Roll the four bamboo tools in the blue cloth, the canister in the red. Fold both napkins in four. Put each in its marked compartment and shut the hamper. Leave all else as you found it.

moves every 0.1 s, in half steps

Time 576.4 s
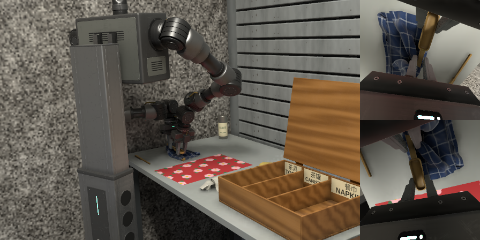C512 R493653757486596526587500549025e553560709 L483650775503600498415501447016e412596745

R506500489
R507500490
R507500490
R506500489
R506500489
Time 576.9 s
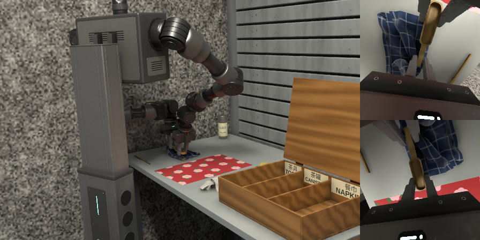C512 R495653755486596525587500549025e555559708 L483650775503600498415501447016e413596745

R505502491
R507502490
R506500489
R506500489
R506500489
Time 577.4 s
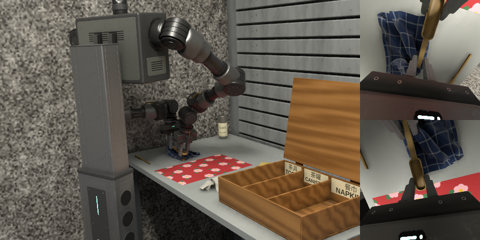C512 R496654752486596526587500549025e556560705 L483650775503600498415501447016e413596745

R506500489
R507500490
R507502490
R506502489
R504500489
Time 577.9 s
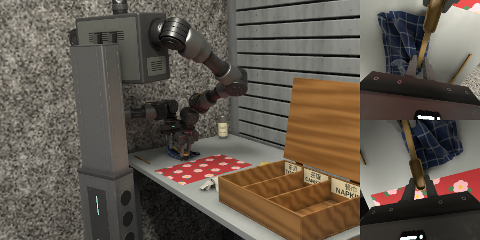C512 R498654749486596525587500549025e558560703 L483650775503600498415501447016e413596745

R505500491
R505500491
R506500489
R506500489
R506502489
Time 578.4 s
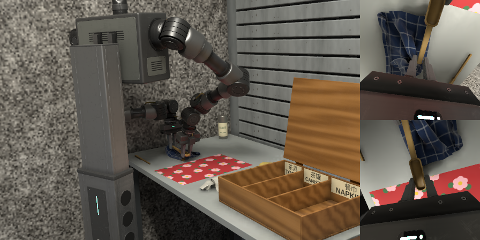C512 R500654747486596526587500549025e560559700 L483650775503600498415501447016e413596745

R506502489
R506500489
R506500489
R505500491
R505500491
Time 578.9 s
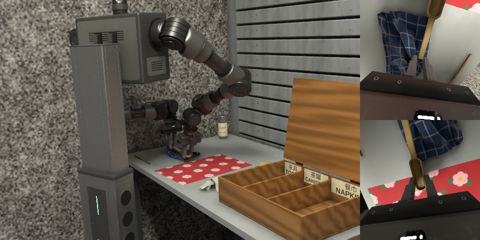C512 R501654744486596525587500549025e562559698 L483650775503600498415501447016e412596745

R505500491
R504500494e505496498
R503500497e504496500
Re503498501
R499500498
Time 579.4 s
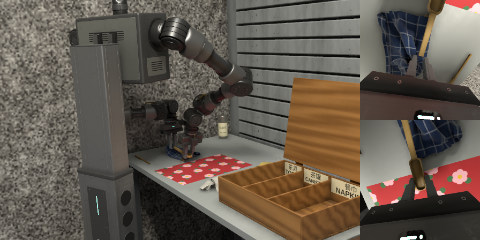C512 R502654743486596526587500549025e563559697 L483650775503600498415501447016e412596745

hold
hold
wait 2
Le494500492
hold
hold
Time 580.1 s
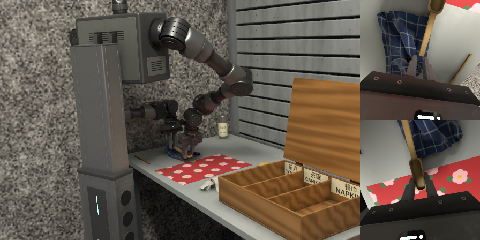C512 R502654742486596525587500549025e562559697 L483650775503600498415501447016e412596744

Le497502488
hold
hold
R500500500
L498498501e509498491
